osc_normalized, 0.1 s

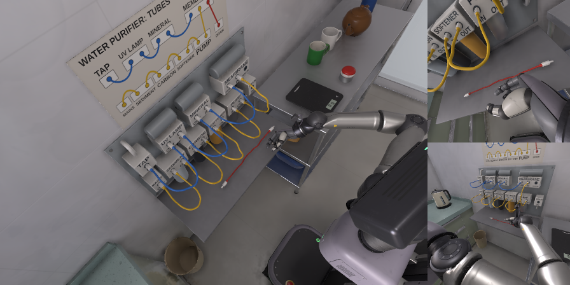R 445 -162 924, 10 95 -31, 76 -27 -59, 12, tips 12 22 104, 13 57 105, 5 37 62, -9 34 55. Base. Camera 211 270 1786, 43 -31 -85, -75 -65 -15

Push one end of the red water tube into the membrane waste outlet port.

[0.002, 0.083, -0.024, -0.061, -0.076, 0.068, 0.69, 0.000, 0.000, 0.000, 0.000, 0.000, 0.000, 0.000, 0.000, 0.000, 0.000, 0.000, 0.000, 0.000, 0.000, 0.000]
